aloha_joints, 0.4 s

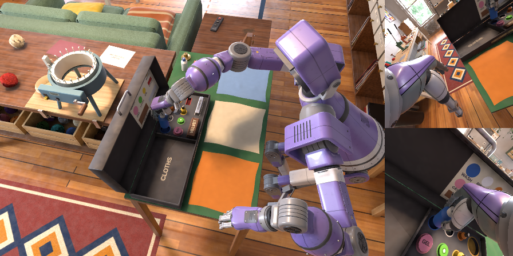R joints 132 -1 -90 54 -117 75 -118, 694 70 117, -1 0 -100, 100 -6 -1, 34, tips 14 20 124, 24 68 126, 6 70 125, -10 42 56. L joints -15 67 96 118 93 -97 4, 325 482 208, 0 0 -100, -100 0 0, 96, tips 15 12 123, 21 -106 124, 4 -106 125, -13 -107 122. Torso joints 271. Base. Camera 401 717 1096, 13 -53 -84, -98 -18 -4
[-0.268, 1.161, 1.680, 2.056, 1.624, -1.697, 0.077, 1.00, 0.015, 0.012, 0.123, 0.021, -0.106, 0.124, 0.004, -0.106, 0.125, -0.013, -0.107, 0.122, 2.307, -0.019, -1.572, 0.941, -2.037, 1.305, -2.066, 0.36, 0.014, 0.020, 0.124, 0.024, 0.068, 0.126, 0.006, 0.070, 0.125, -0.010, 0.042, 0.056, 0.271, 0.000, 0.000, 0.000]

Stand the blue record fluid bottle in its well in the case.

[-0.268, 1.160, 1.680, 2.056, 1.624, -1.697, 0.077, 1.00, 0.015, 0.012, 0.123, 0.021, -0.106, 0.124, 0.004, -0.106, 0.125, -0.013, -0.107, 0.122, 2.268, -0.010, -1.596, 0.963, -2.066, 1.271, -2.032, 0.21, 0.017, 0.040, 0.120, 0.022, 0.057, 0.123, 0.006, 0.062, 0.122, -0.010, 0.042, 0.056, 0.271, 0.000, 0.000, 0.000]
